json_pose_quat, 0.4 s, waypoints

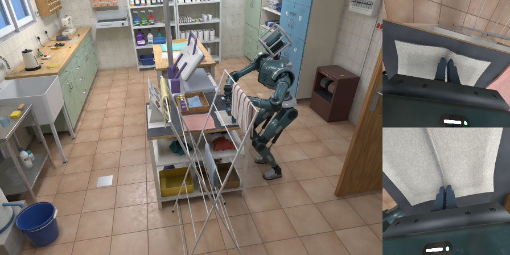R 459 107 16, 0 0 -100, 100 1 0, 4. L 459 301 16, 1 -1 -100, 100 2 1, 6. Base. Camera 1034 2109 1134, -11 -84 -52, -99 15 -4
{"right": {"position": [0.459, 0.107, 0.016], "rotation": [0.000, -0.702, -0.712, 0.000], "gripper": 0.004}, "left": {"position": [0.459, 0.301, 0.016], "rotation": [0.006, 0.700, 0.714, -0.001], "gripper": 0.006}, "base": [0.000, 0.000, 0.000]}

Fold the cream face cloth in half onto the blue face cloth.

{"right": {"position": [0.461, 0.106, 0.046], "rotation": [-0.017, -0.705, -0.709, -0.010], "gripper": 0.000}, "left": {"position": [0.459, 0.301, 0.046], "rotation": [0.016, 0.703, 0.710, 0.011], "gripper": 0.007}}
